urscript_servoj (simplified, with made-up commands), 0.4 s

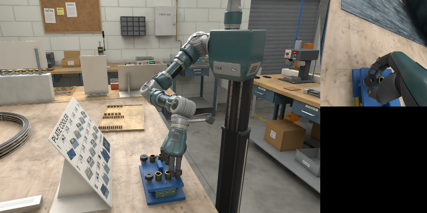R joints 48 18 -72 97 23 -70 48, 527 97 85, 2 -1 -100, 91 42 1, 24, tips 10 28 124, 24 68 125, 6 66 125, -10 43 56, -22 42 51. Torso joints 873. Base. Camera 1042 529 545, -67 -67 -32, -71 71 0
servoj([0.8319, 0.3173, -1.2487, 1.6914, 0.3979, -1.2267, 0.8353])
rq_move(193)
set_thumb([0.010, 0.028, 0.124])
set_index([0.024, 0.068, 0.125])
set_middle([0.006, 0.066, 0.125])
set_ring([-0.010, 0.043, 0.056])
set_little([-0.022, 0.042, 0.051])
set_torso([0.873])
set_base([0.000, 0.000, 0.0000])

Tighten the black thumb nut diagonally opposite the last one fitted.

servoj([0.9969, 0.3907, -1.3501, 1.5363, 1.0729, -0.8928, -0.0919])
rq_move(177)
set_thumb([0.012, 0.025, 0.124])
set_index([0.024, 0.069, 0.125])
set_middle([0.006, 0.069, 0.125])
set_ring([-0.011, 0.042, 0.056])
set_little([-0.021, 0.041, 0.051])
set_base([0.000, 0.000, -0.0001])
